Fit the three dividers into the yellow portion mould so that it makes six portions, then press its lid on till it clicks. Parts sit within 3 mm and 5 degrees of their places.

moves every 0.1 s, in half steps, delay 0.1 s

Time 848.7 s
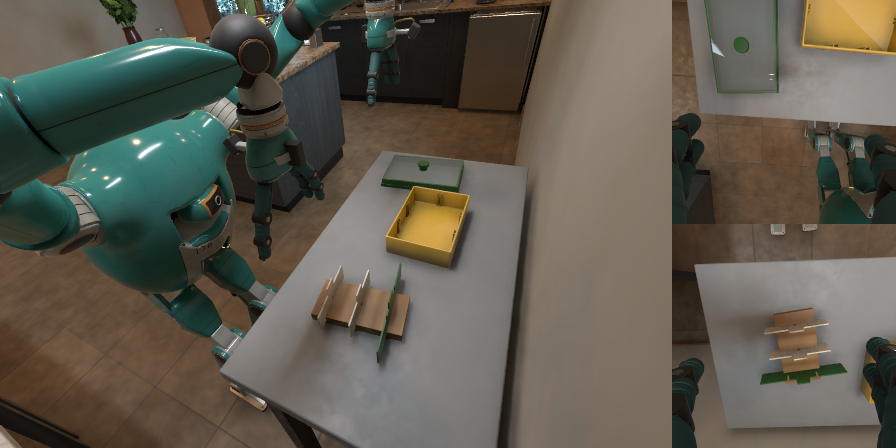C540 R473577348500600500544500590126t500425646i512574647m488574647e406526315 L521565450500600500457500410126t500575645i512426647m488426647e472531500

hold
B505498500
B517492500
B530485500
B539481500
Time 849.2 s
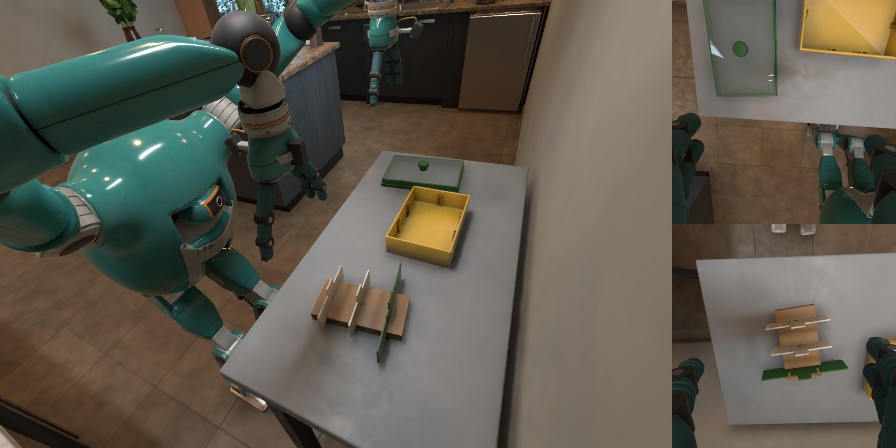C540 R477577343500600499544500590126t500425646i512574647m488574647e411526309 L525565445501600500457500410126t500575645i512426647m488426647e477531494

B540481500
B532484501
B517491501
hold
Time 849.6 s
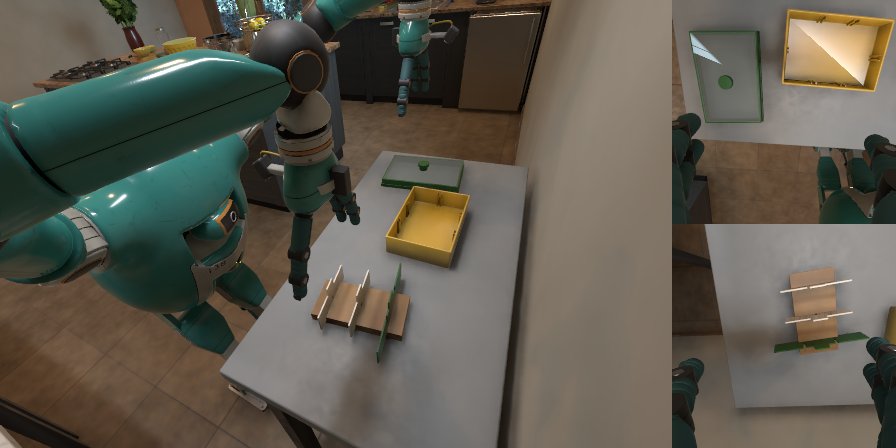C540 R488578330500600500544500590126t500425646i512574647m488574647e420527298 L536565431500600501457501410126t500575645i512426647m488426647e486531483

hold
hold
hold
hold
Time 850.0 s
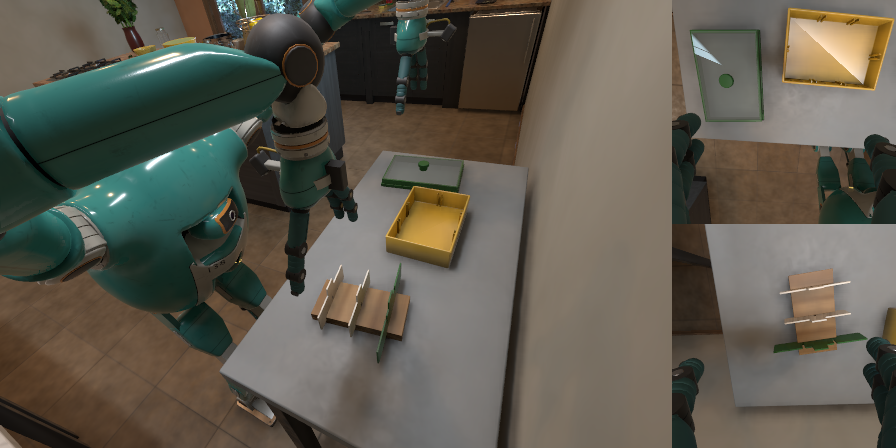C540 R487577331500600500544500590126t500425646i512574647m488574647e420526298 L535565432500600500457500410126t500575645i512426647m488426647e486531483

hold
hold
hold
hold
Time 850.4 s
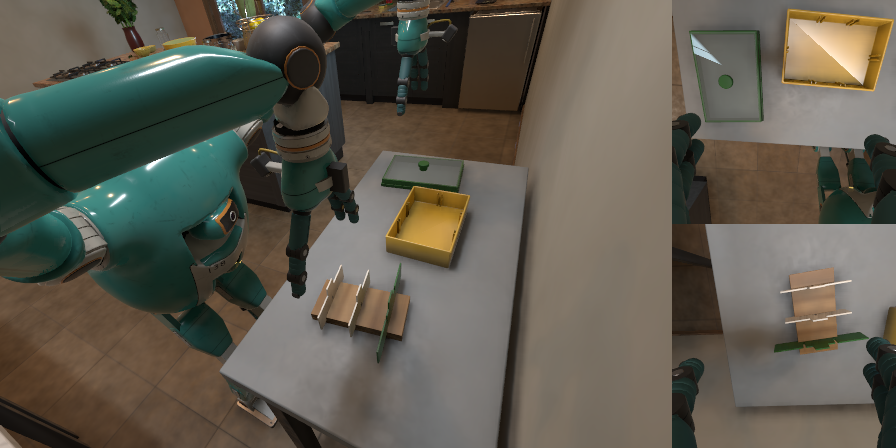C540 R487577331500600500544500590126t500425646i512574647m488574647e420526297 L535565432500600500457500410126t500575645i512426647m488426647e486531482

R489500483 L495510479500490500500t500495500i500505500m500505500
R477500467 L488518457500478500500t500488500i500512500m500512500e512504484
R464500447 L481524440502472500500t500488500i500512500m500512500e516502473
R456500432 L480528430502468500500t500490500i500511500m500511500
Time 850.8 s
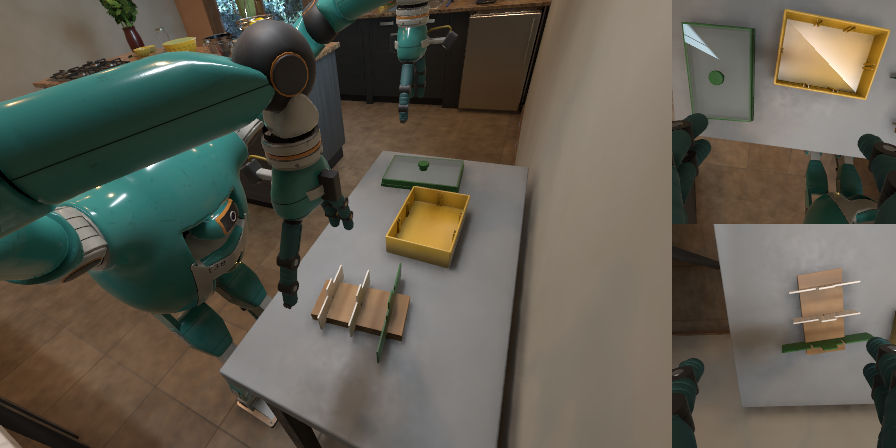C540 R483577324500600500544500590126t500425646i512574647m488574647e415527292 L533568424501600501470501405111t500565646i512436647m488436647e488531479

R451500424 L477530427502464500500t500493500i500511500m500511500
R450502422 L477530427502464500500t500494500i500511500m500511500
R450502422 L479530428500464500500t500495500i500511500m500511500
R451500424 L479532428500464500500t500494500i500511500m500511500e507488448
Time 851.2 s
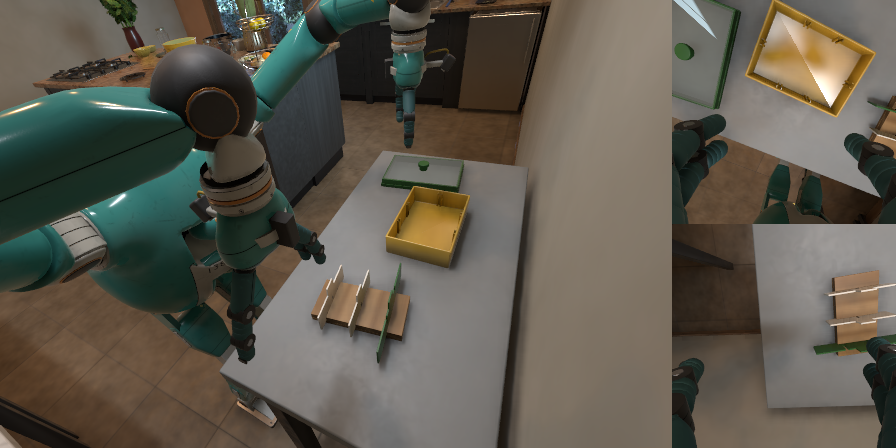C540 R472577307500600500544500590126t500425646i512574647m488574647e402531282 L528575408500600502497502400091t500557646i512449647m488449647e491529469

R454500432 L477532429502464502500t500493500i500511500m500511500e504486445
R459500439 L477528429502464502500t500492500i500511500m500511500
R469500454 L479530428500464500500t500491500i500512500m500512500
R482502470 L479532428500464500500t500491500i500512500m500512500
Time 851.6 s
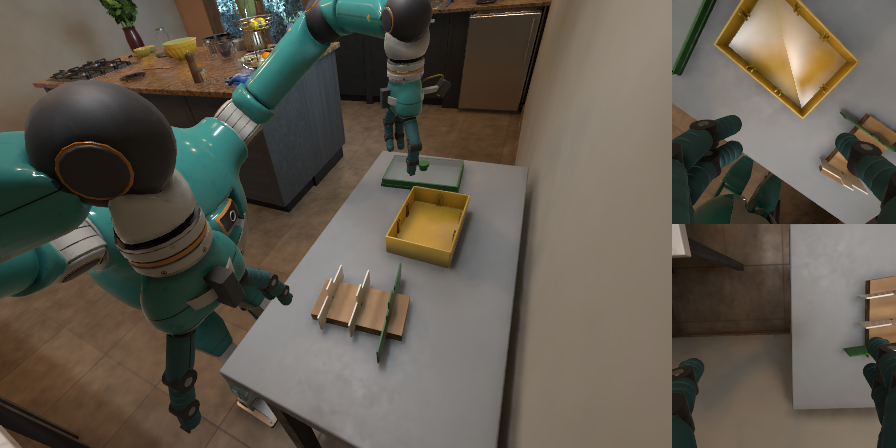C540 R463577293500600500544500590126t500425646i512574647m488574647e391534276 L523582392499600504524504403070t500549646i512461647m488461647e492527456

R492500487 L479530428500464500500t500491500i500512500m500512500
L479530428500464500500t500492500i500512500m500512500
L479530428502464502500t500489500i500506500m500506500e494500430
R500500500 L479530428502464502500t500488500i500505500m500505500
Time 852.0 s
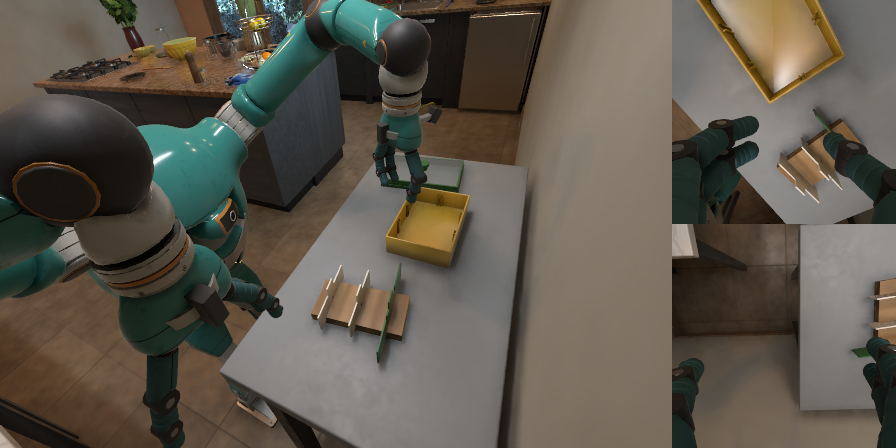C540 R462577292500600500544500590126t500425646i512574647m488574647e390535276 L519588376497600505550505414046t500538646i512474647m488474647e492528441

L479530428500466500500t500488500
L479530428500466500500t500497499i500504499m500504499
L479530428500464502500t500489496i500510497m500510497
L479530428500464502500t500496499i500502499m500502499
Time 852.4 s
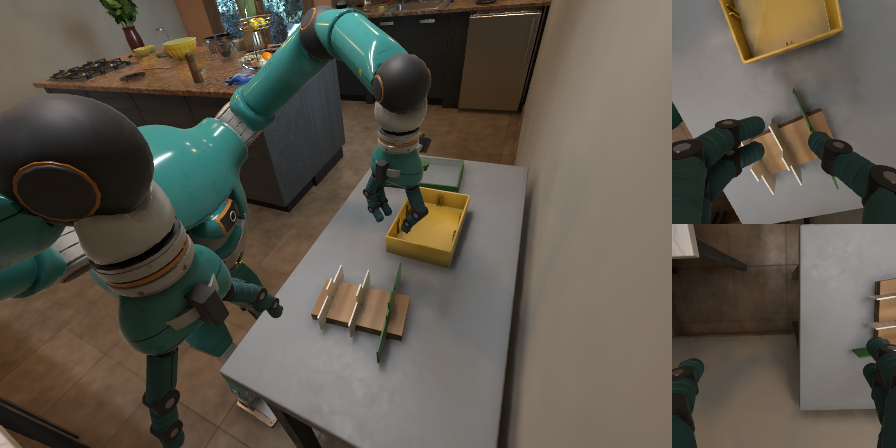C540 R462577292500600500544500590126t500425646i512574647m488574647e390535276 L515594361496600505569506428034t500529646i512477647m488477647e491529430

L477532429500464502500t500489497i500506498m500506498
L480536430500464500500t500501502i500495502m500495502
L483544440500466500500t500501501
L485554452500468502500
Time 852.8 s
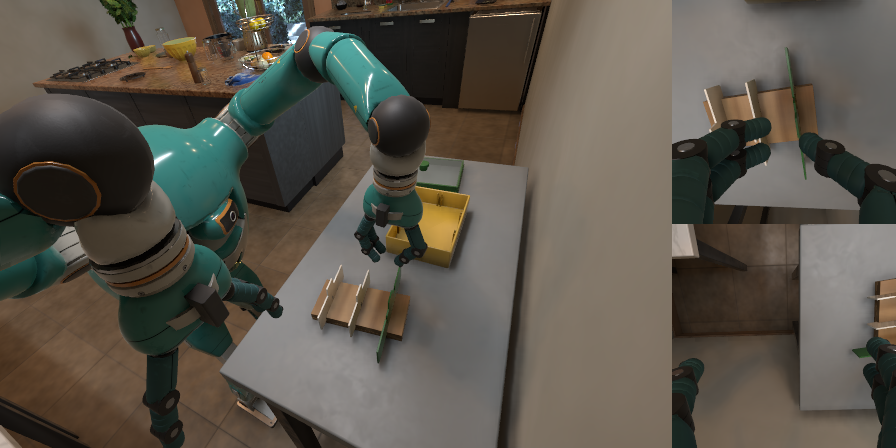C540 R462577292500600500544500590126t500425646i512574647m488574647e390535276 L510603344494600504588507453026t500523645i512479646m488479646e488537411

L492550471500472502500i500498500m500498500
L498538488500480500500e496510486
L500520498
hold
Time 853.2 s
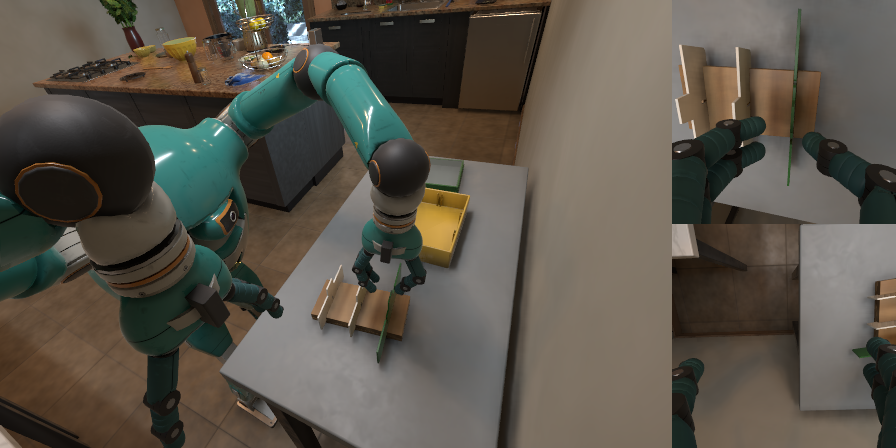C540 R462577292500600500544500590126t500425646i512574647m488574647e390535276 L509612340492600503594508466029t500524645i512477646m488477646e487541407

L500500500500500500500
L500500500
L500504500t500497500i500504500m500504500
L504518501t500496500i500505500m500505500
L511534504
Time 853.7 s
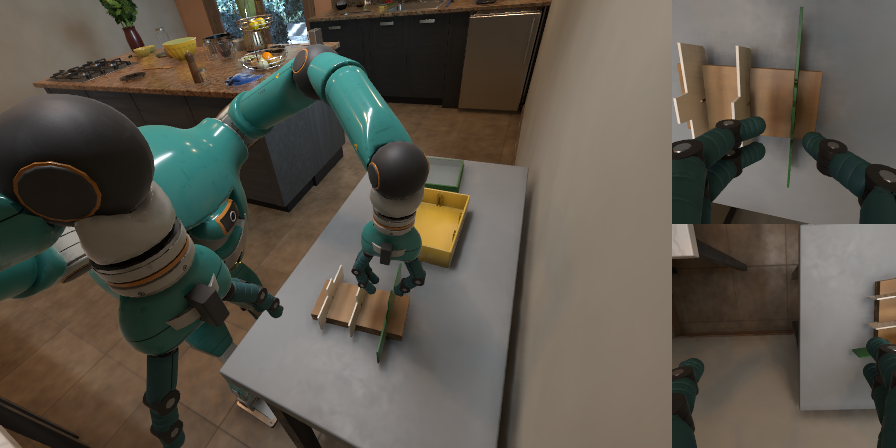C540 R462577292500600500544500590126t500425646i512574647m488574647e390535276 L509612340492600503594508467027t500522645i512479646m488479646e488541407

L511538504t500496500i500504500m500504500
L507532503t500498500
L502522502t500489496i500509497m500509497
L500512500t500496500i500505500m500505500
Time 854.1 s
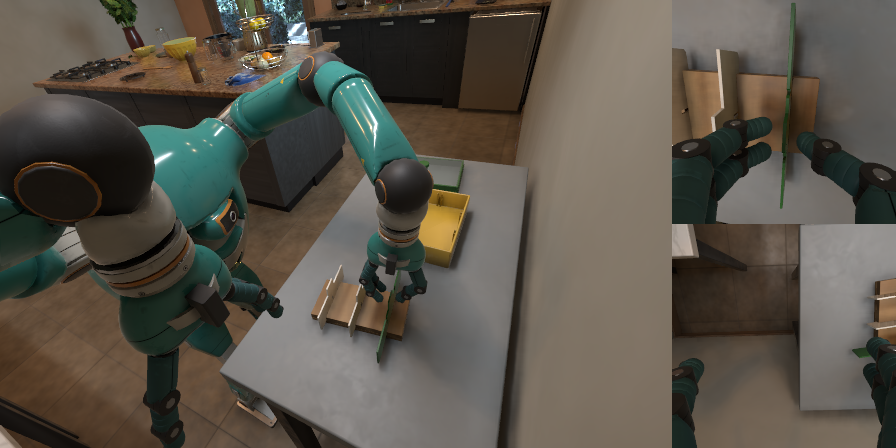C540 R462577292500600500544500590126t500425646i512574647m488574647e390535276 L511620341492600503594508466018t500518645i512483646m488483646e490545407

hold
L500502500t500500503i500502502m500501502
Lt500498502i500503501m500503501
Lt500496500i500505500m500505500
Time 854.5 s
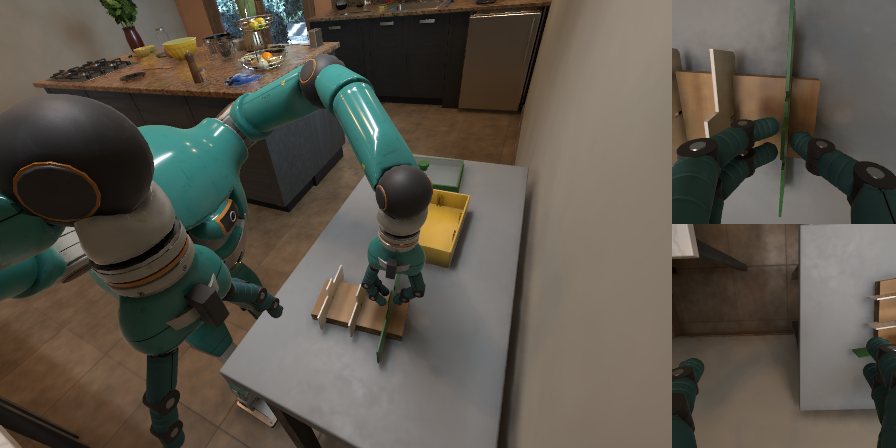C540 R462577292500600500544500590126t500425646i512574647m488574647e390535276 L511621341492600503594508466009t500514645i512488647m488488647e490545407

Lt500494500i500506500m500506500
Lt500494500i500506500m500506500
Lt500497500
Lt500489494i500509495m500509495
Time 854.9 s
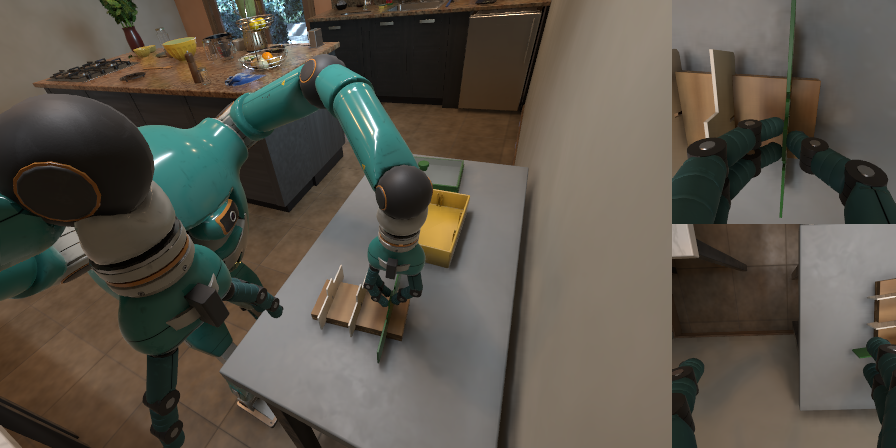C540 R462577292500600500544500590126t500425646i512574647m488574647e390535276 L511621341492600503594508466000t500510646i512492647m488492647e490545407

Lt500478486i500518490m500517490
Lt500471480i500523486m500523486
L500496500m500522487
L500480500t500472482i500523487m500523487
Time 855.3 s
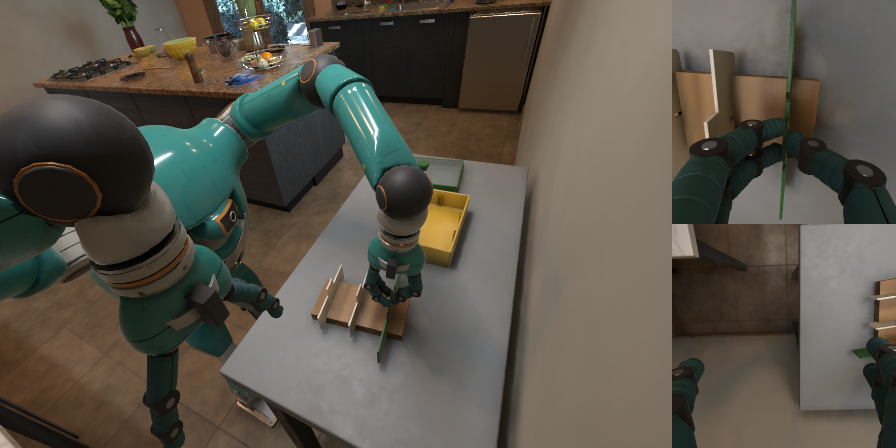C540 R462577292500600500544500590126t500425646i512574647m488574647e390535276 L511621341492600503594508466000t500508645i512494646m488494646e490545407

L500456500
L503432504500502500500
L508418513500504500500
L522432539502504500500
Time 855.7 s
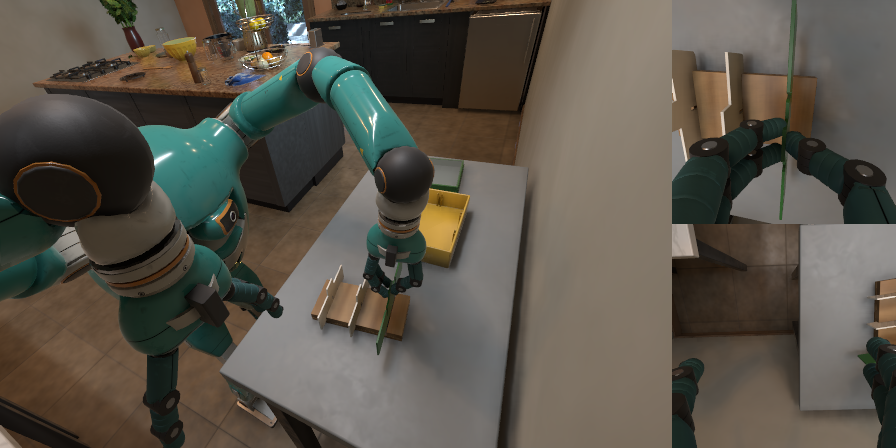C540 R462577292500600500544500590126t500425646i512574647m488574647e390535276 L511612341493600503594508466000t500507644i512494646m488494646e489541408

L536458565504504499500
L544482580502506500500
L547496584502506498500e518478568
L545500584502506498500
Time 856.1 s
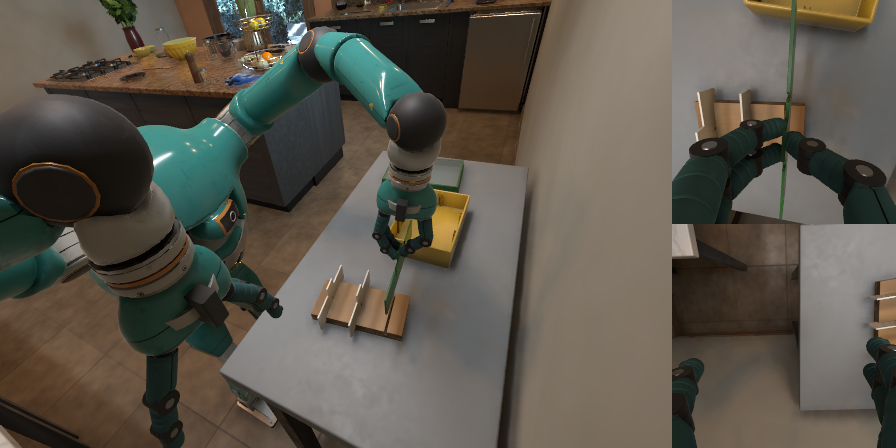C540 R462577292500600500544500590126t500425646i512574647m488574647e390535276 L518602354493600504592508463000t500507644i512494646m488494646e491535418

L545500584502504500500
L547504586504504499500
L547504584504506499500
L547502584502506500500e520512566
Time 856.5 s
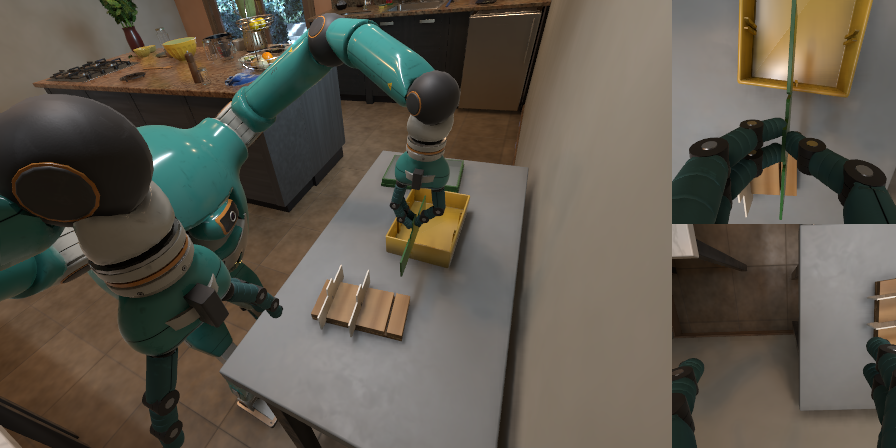C540 R462577292500600500544500590126t500425646i512574647m488574647e390535276 L529602376494600507591508459000t500507644i512494646m488494646e495533437

L547502584502504500500
R500500500 L544506580502504498500
L538510569504504497500
L530510552
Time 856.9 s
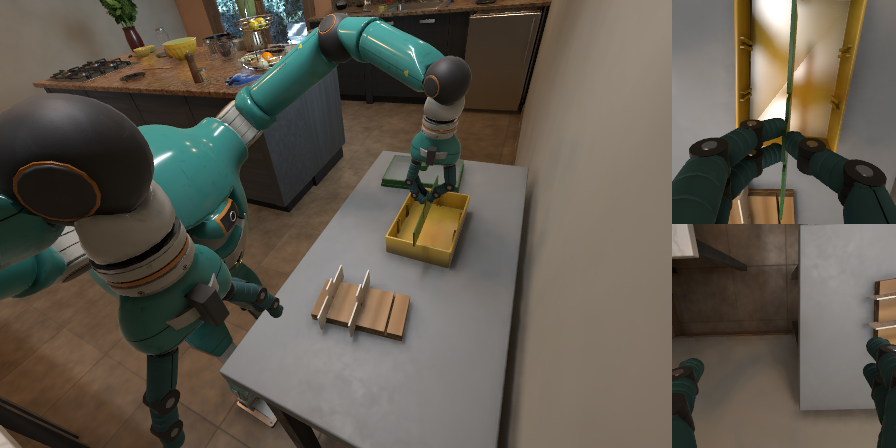C540 R462577292500600500544500590126t500425646i512574647m488574647e390535276 L539603394495600508589508456000t500507644i512494646m488494646e498536450

L519506534502502500500
L508504515
hold
hold
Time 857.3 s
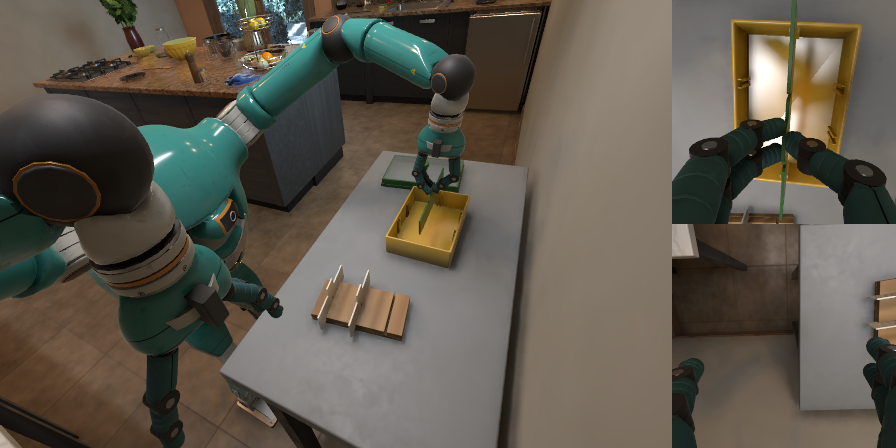C540 R462577292500600500544500590126t500425646i512574647m488574647e390535276 L542605400496599509589508455000t500507644i512494646m488494646e499537452

hold
L498512500502500502500
L498526498
L498528498502500502500
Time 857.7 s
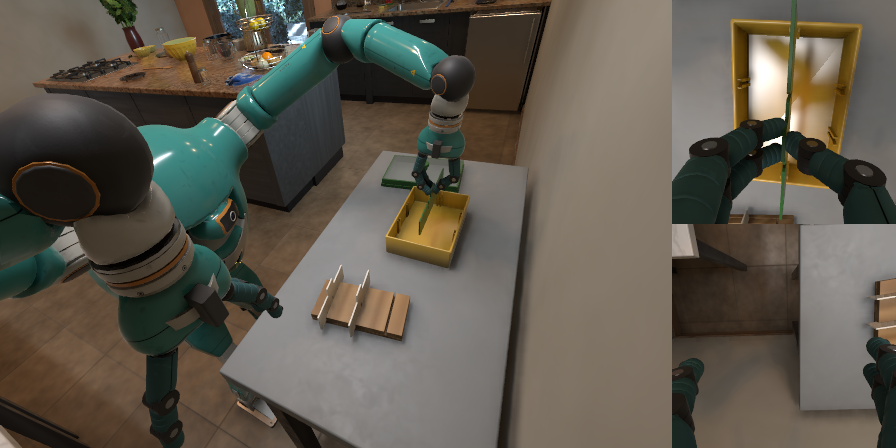C540 R462577292500600500544500590126t500425646i512574647m488574647e390535276 L542606400495599510589509455000t500507644i512494646m488494646e499537452

L498520500
L497512496
L497510494
L500512498496500503500
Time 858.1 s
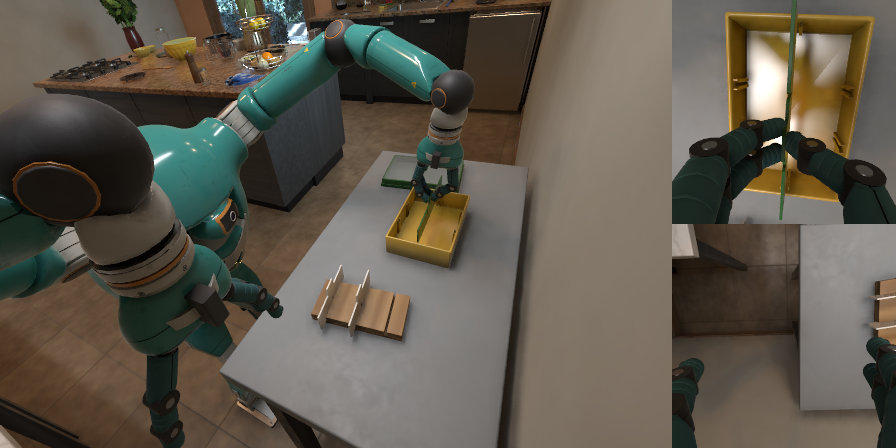C540 R462577292500600500544500590126t500425646i512574647m488574647e390535276 L541611400495599511589510455000t500507644i512494646m488494646e500539451

L500516502494500503500t500473483i500524486
L501520504492500503500
L503524504492500503500
L502526502
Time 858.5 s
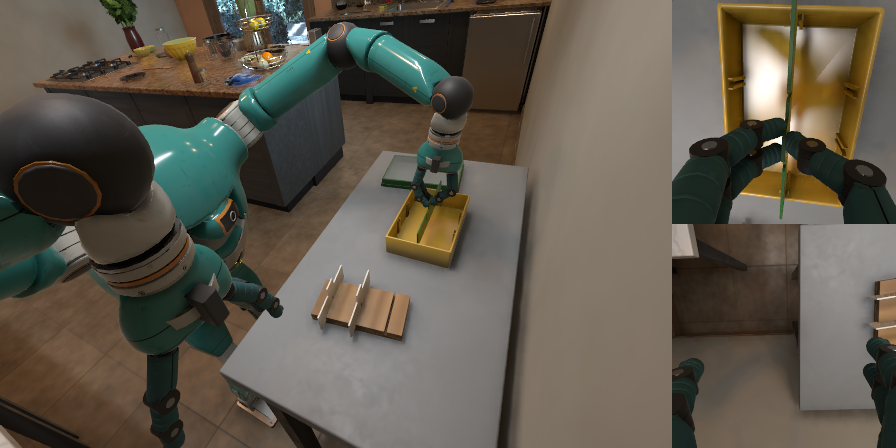C540 R462577292500600500544500590126t500425646i512574647m488574647e390535276 L542615400492600506588510454000t500508644i512494646m488494646e501542454

L500528502
L500526502
L500524502
L500518500
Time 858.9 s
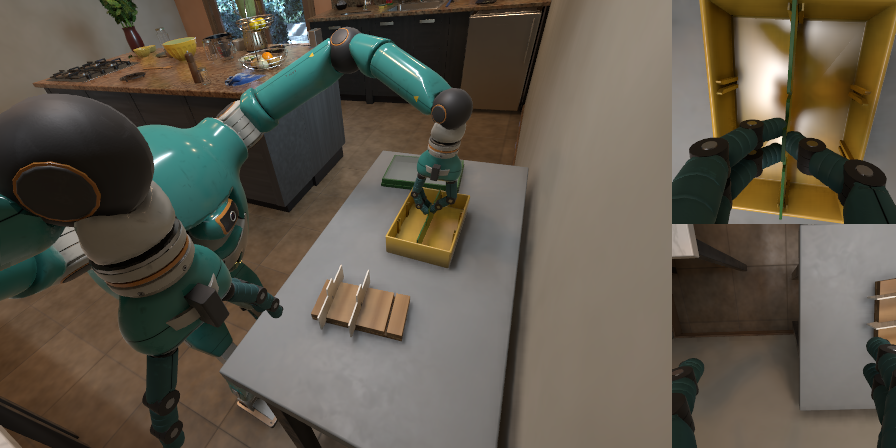C540 R462577292500600500544500590126t500425646i512574647m488574647e390535276 L542620400492600506588510454000t500508644i512494646m488494646e502544454

L500510500
L500504500e499496494
hold
hold
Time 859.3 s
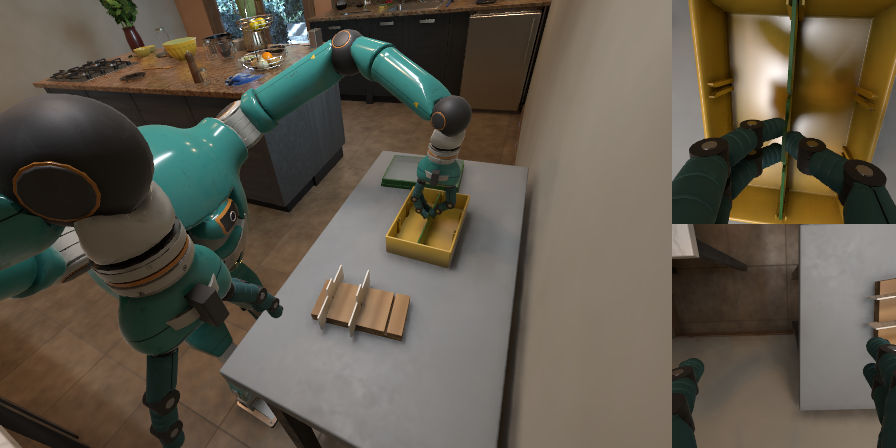C540 R462577292500600500544500590126t500425646i512574647m488574647e390535276 L542622400492600506588510454000t500508644i512494646m488494646e502544453

Lt500479488i500519490m500518491
L500500500t500493496i500507497m500506497
L500498500t500501500i500499500m500499500
L500492500
L500468498t500501500i500498500m500498500
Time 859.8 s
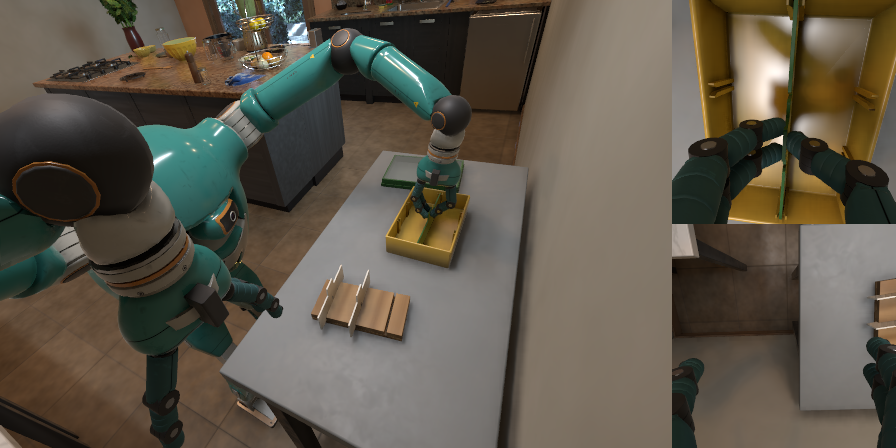C540 R462577292500600500544500590126t500425646i512574647m488574647e390535276 L542622400492600506588510454000t500510645i512492647m488492647e502544453

L495444493500498500500t500502500i500498500m500498500
L474436474500496500500t500508500i500491500m500491500
L452444448500496502500t500515500i500485500m500486500
L437466430500496502500t500512500i500487500
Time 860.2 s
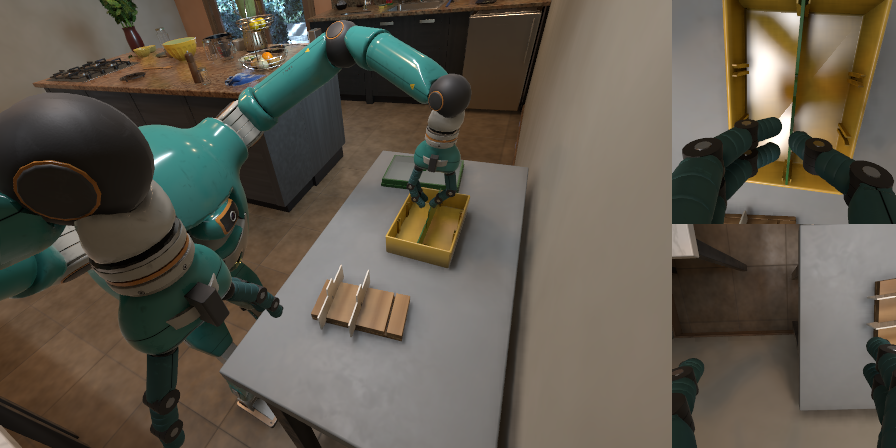C540 R462577292500600500544500590126t500425646i512574647m488574647e390535276 L538611396492600505589509456009t500514645i512488647m488488646e500540453

L432490425500494500500e487478455
L430502421500494500500e486482447
Re498494502 L430506421500494502500e486488443
L430506423500494502500
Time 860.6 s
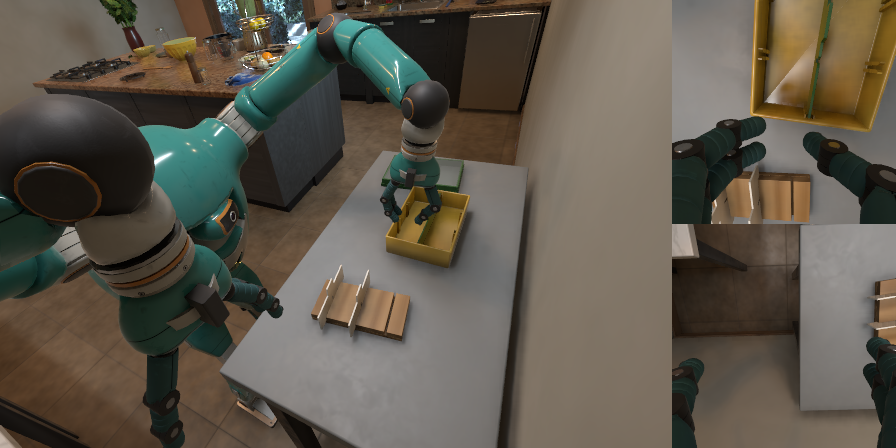C540 R462578292500600500544500590126t500425646i512574647m488574647e390535276 L523608379491599505591510460029t500524645i512477647m488478647e497535443

L430504423498496500500
L430508423498496500500
L430508421498494500500
L432506425500494502500
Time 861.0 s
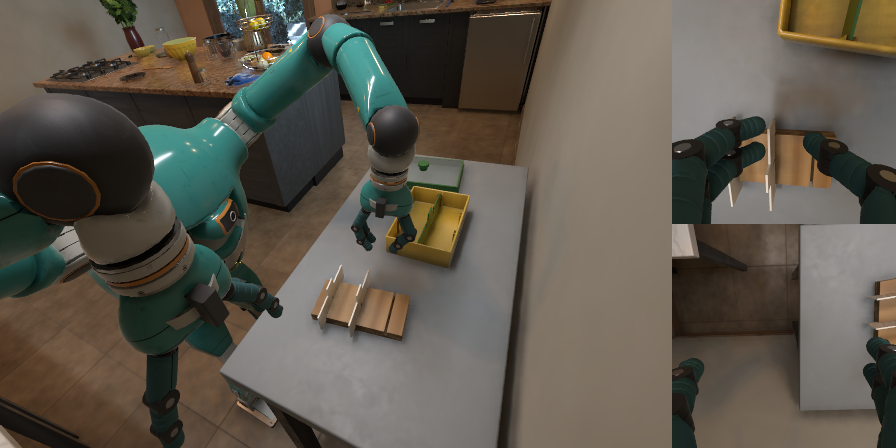C540 R462577292500600500544500590126t500425646i512574647m488574647e390534276 L506610359491600504593510464030t500524645i512477647m488477647e493533426

L438504432500496502500
L454506450
L471504468498498500500
L486502484
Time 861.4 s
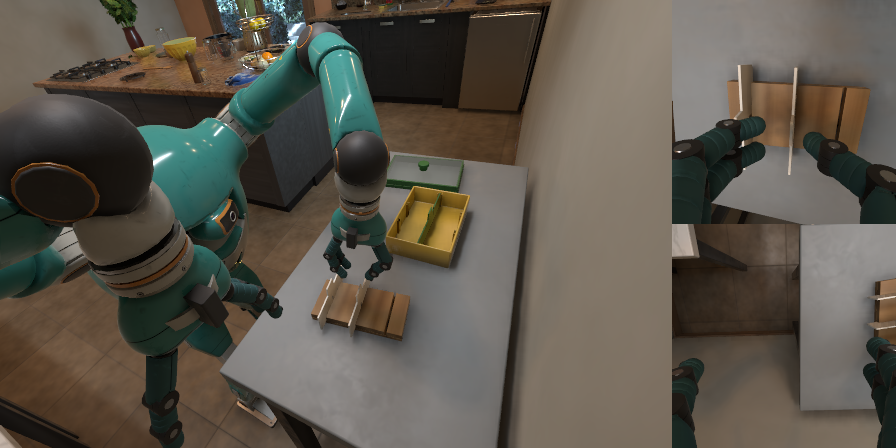C540 R462577291500600500544500590126t500425646i512574647m488574647e390534276 L496611348490599504593510466030t500524645i512477647m488477647e490534417

hold
hold
hold
L506518497t500496500i500505500m500505500e499504494
L509538495
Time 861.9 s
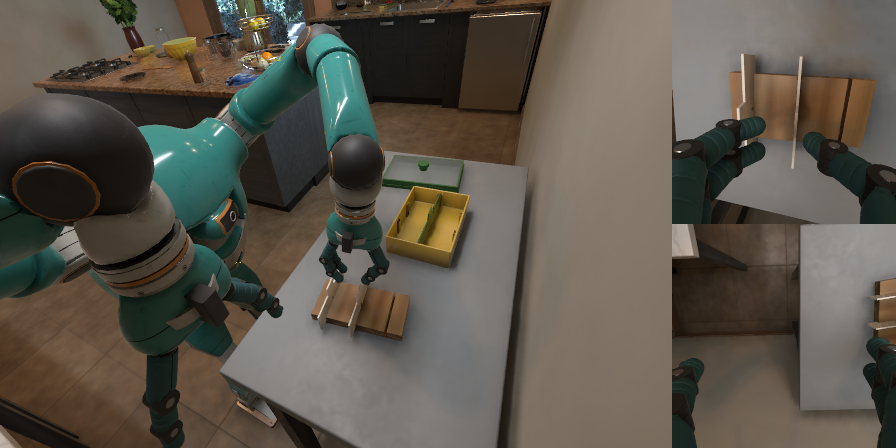C540 R462577292500600500544500590126t500425646i512574647m488574647e390534276 L495611347490599503593510466030t500524645i512477647m488477647e489535415

L509540495i500505500m500505500
L508534497t500496500i500505500m500505500
L504524499t500496500i500505500m500505500
L500514500t500496500i500505500m500505500
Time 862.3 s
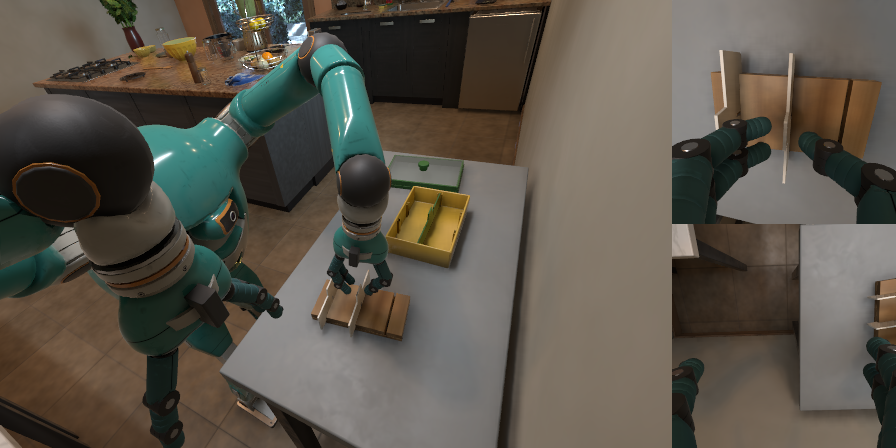C540 R462577292500600500544500590126t500425646i512574647m488574647e390534276 L497619346490599504593511466019t500519645i512483647m488483647e490539413

Lt500496501i500506500m500505500
Lt500496501i500506500m500505500
Lt500496500i500506500m500505500
Lt500494500i500506500m500505500
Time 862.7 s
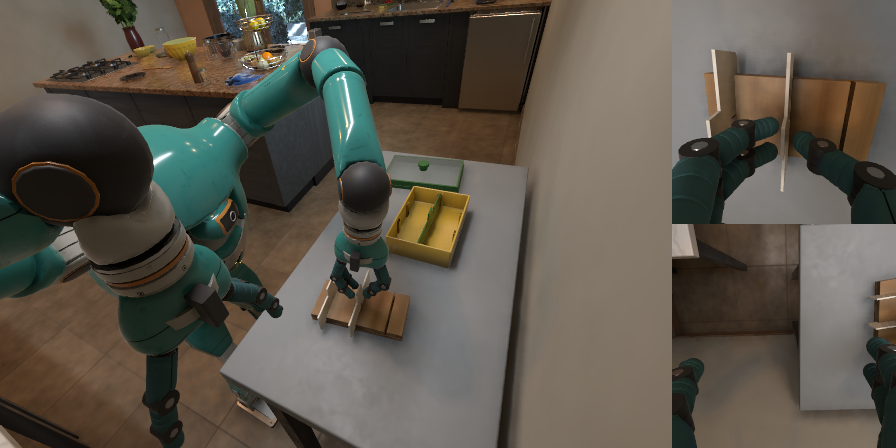C540 R462577292500600500544500590126t500425646i512574647m488574647e390534276 L497621346490599503593510466008t500515646i512490647m488489647e490539413

L500500500t500494500i500506500m500505500
Lt500495500m500505500
Lt500495498i500505498m500504499
Lt500484491i500514493m500512494
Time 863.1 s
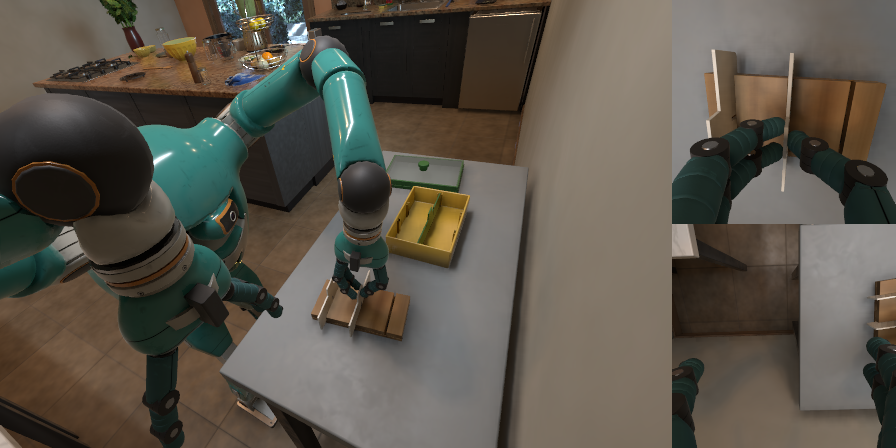C540 R462577292500600500544500590126t500425646i512574647m488574647e390534276 L497620346490599503593510466000t500510646i512493648m488493647e490539413

Lt500474483i500522487m500520488
Lt500471481i500524486m500522487
L500496500i500524486m500522487
L500476500
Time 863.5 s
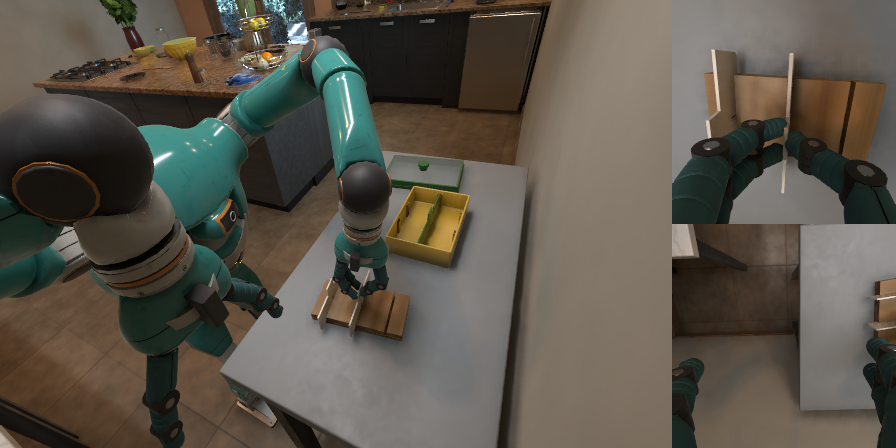C540 R462577292500600500544500590126t500425646i512574647m488574647e390534276 L497620346490599504593510466000t500508645i512495647m488495646e490539413

L500454500500498500500
L502436502500486500500
L507430507502474500500
L520438523504468499500
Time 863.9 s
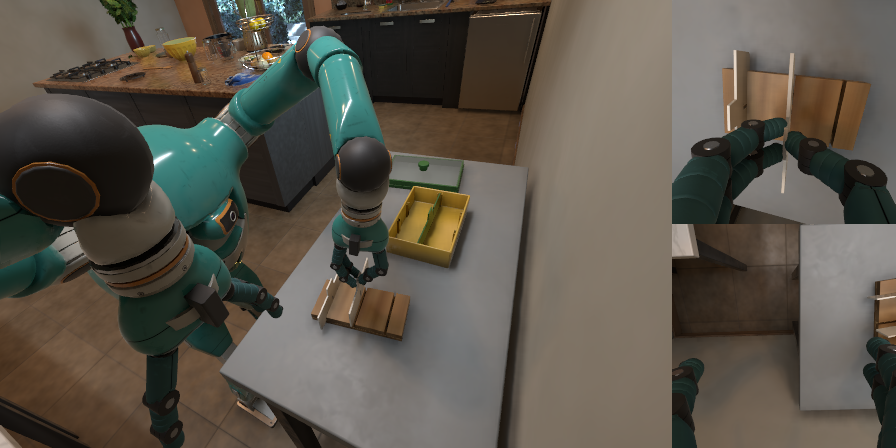C540 R462577292500600500544500590126t500425646i512574647m488574647e390534276 L498608346490599503597510476000t500508645i512495647m488495646e488533416

L534458541504466499500
L544476552502466500500
L547490558502464500500
L549498558502464500500
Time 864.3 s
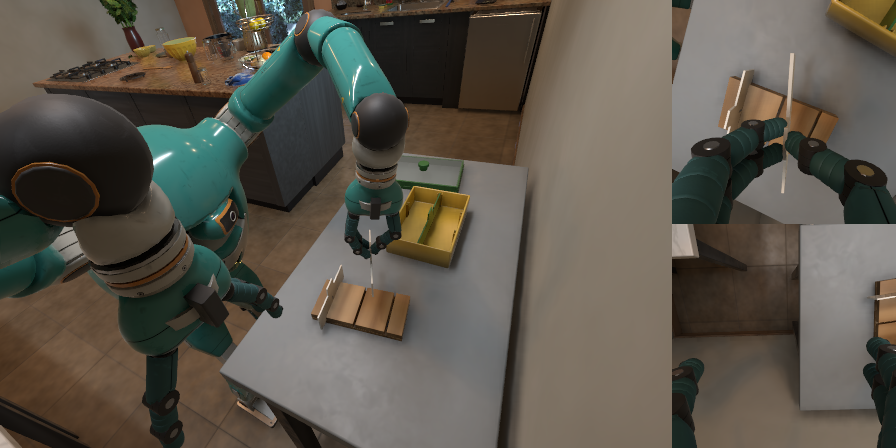C540 R462577292500600500544500590126t500425646i512574647m488574647e390534276 L506601357490599502599510503000t500508645i512495647m488495646e490529426

L549502558504466501500e517504550
L549502560504464501500e519508548
L547502558504464499500e518510552
L549500558502464500500e518512552
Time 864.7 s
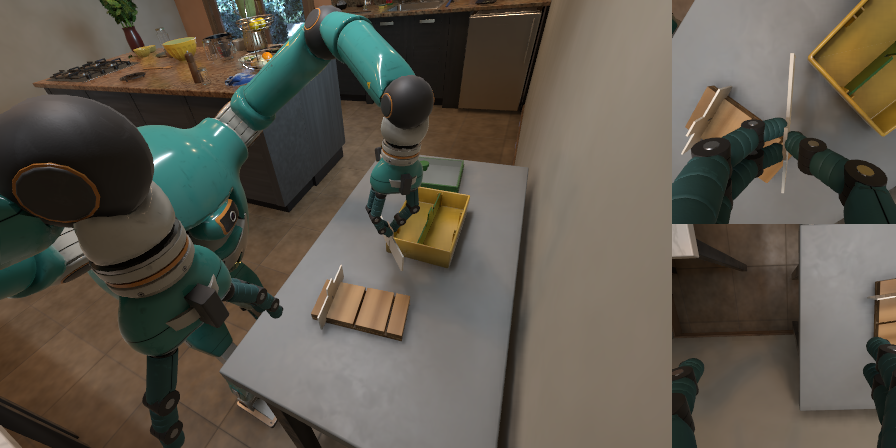C540 R462577292500600500544500590126t500425646i512574647m488574647e390535276 L517602371489599501595510530000t500508645i512495647m488495646e494531437

L549500558502464502500e513510549
L549502560504466501500
L549502558504466499500e510514543
L549502558502464500500e513520547
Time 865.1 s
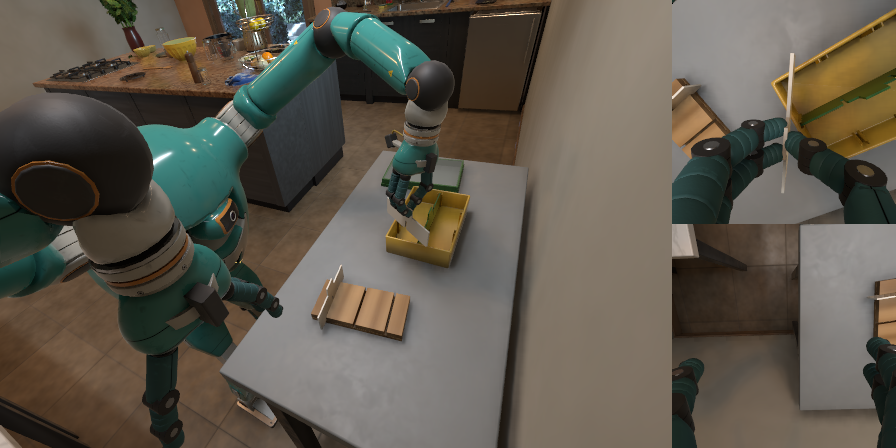C540 R462577292500600500544500590126t500425646i512574647m488574647e390534276 L528602384488599499583510555000t500508645i512495647m488495646e497533447

L549502560502464502500e508514541
L549502558502466502500
L547504558502464502500
L547506558502464502500
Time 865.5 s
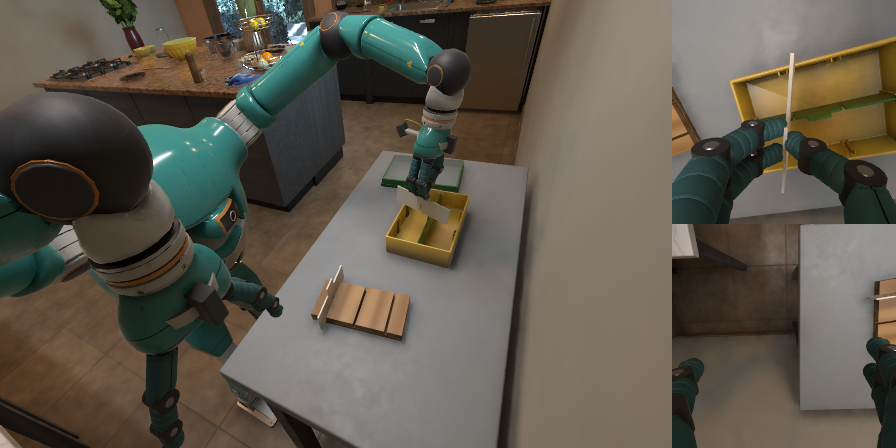C540 R462577292500600500544500590126t500425646i512574647m488574647e390534276 L538603397487599497564510576000t500508645i512495647m488495646e498536455

L547508556502466500500e509522531
L539508545502472500500
L527508532500480500500
L513502516500490500500
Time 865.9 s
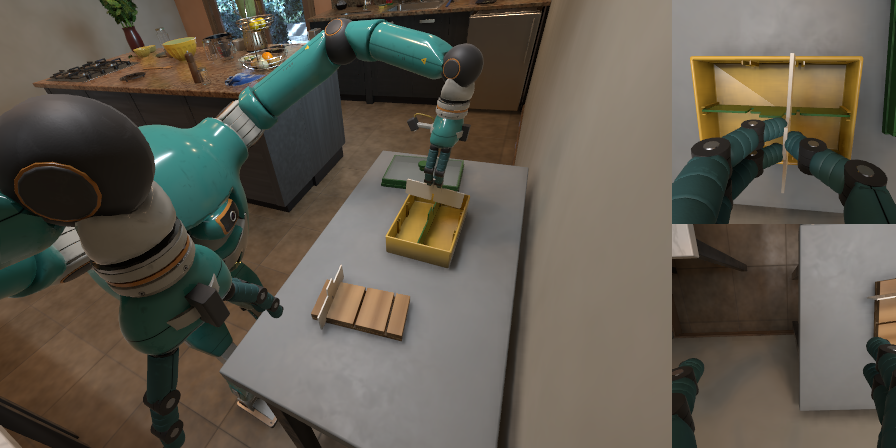C540 R462577292500600500544500590126t500425646i512574647m488574647e390534276 L546604407488599495547510588000t500508645i512495647m488495646e499540461

Li500525486
hold
hold
L500514498502500500500
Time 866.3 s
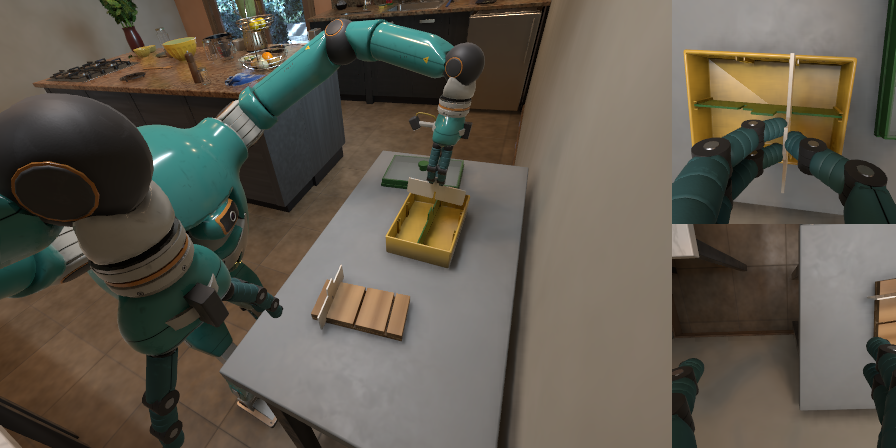C540 R462577292500600500544500590126t500425646i512574647m488574647e390534276 L547604408488599495546510588000t500508645i512495647m488495646e499540461

L499528496502498500500
L499528496
L500518498
L502512500
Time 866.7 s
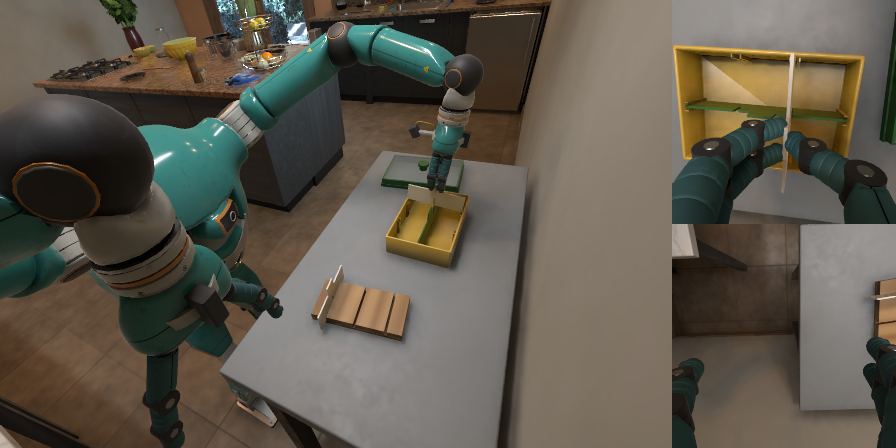C540 R462577292500600500544500590126t500425646i512574647m488574647e390534276 L547609407488599496545509589000t500508645i512495647m488495646e500541460

L504510499
L502512500497500494500
L496516501495500491500
L494518503494500489500
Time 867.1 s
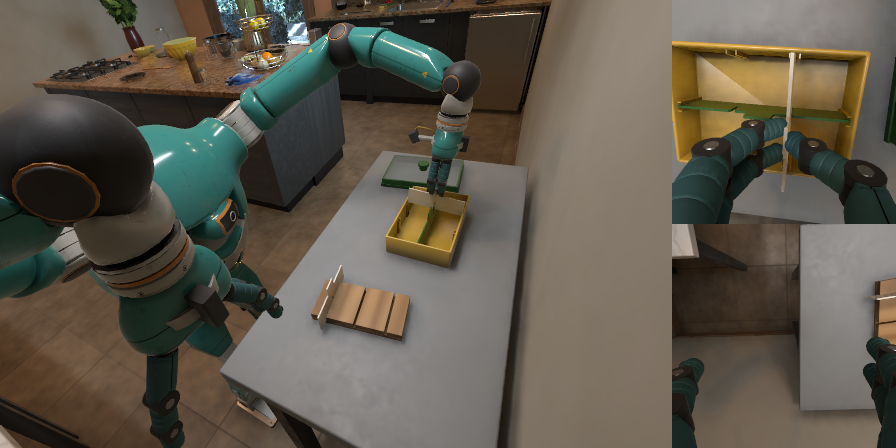C540 R462577292500600500544500590126t500425646i512574647m488574647e390534276 L547613407491599494545509589000t500508645i512495647m488495646e500542462

L497524505495500491500
L498528502
L498528500
L498526500
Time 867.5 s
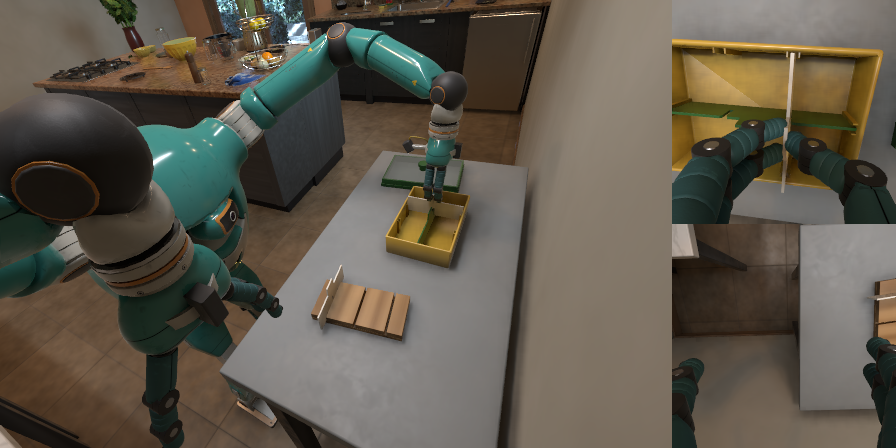C540 R462577292500600500544500590126t500425646i512574647m488574647e390534276 L546618408495600492546509588000t500508645i512495647m488495646e500543466

L500522500
L500516500
L500512500
hold
